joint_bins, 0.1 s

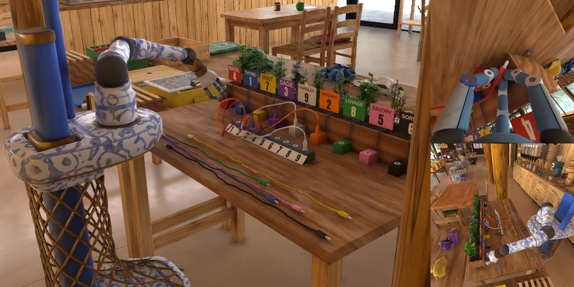R joints -65 86 -71 68 64 39 9, 694 275 867, 58 -18 -80, 81 3 58, 11, tips 0 -17 149, 10 6 146, -9 7 148. Torso joints 578. Base. Camera -531 -1471 1505, 52 77 -38, 82 -57 -4

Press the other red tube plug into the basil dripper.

126 119 131 140 134 132 116 0 128 127 129 128 128 128 128 128 128 128 128 128 128
